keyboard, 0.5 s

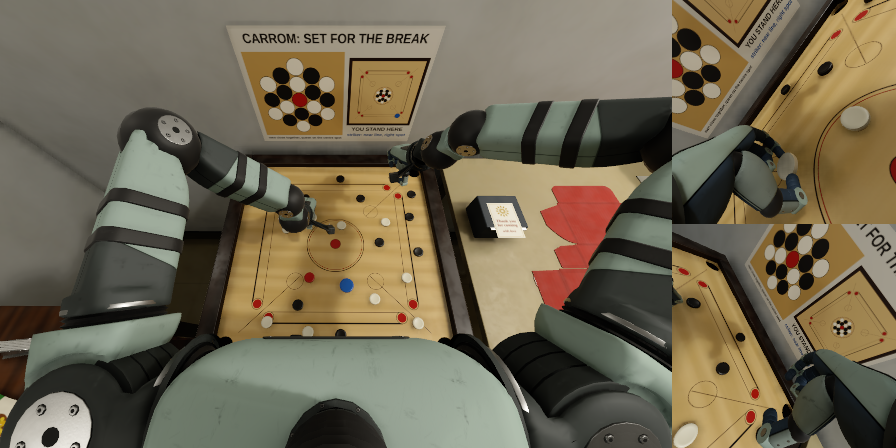R 159 513 424, 1 100 0, -29 0 96, 28, tips 13 10 92, 14 63 92, 5 37 63, -8 33 56. L -77 661 368, 0 100 0, -8 0 -100, 15, tips 14 -20 90, 15 -58 91, 6 -37 57, -8 -34 51. Base. Head 0 62. Camera 684, 0 88 47, 100 0 0

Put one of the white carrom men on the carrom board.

R> a47 f98 w20 q9 x8 thumb 1 2 0 index 1 -2 -1 middle 0 -1 0 ring 0 1 -1 L> d15 s31 e6 x15 ring 0 -1 -2
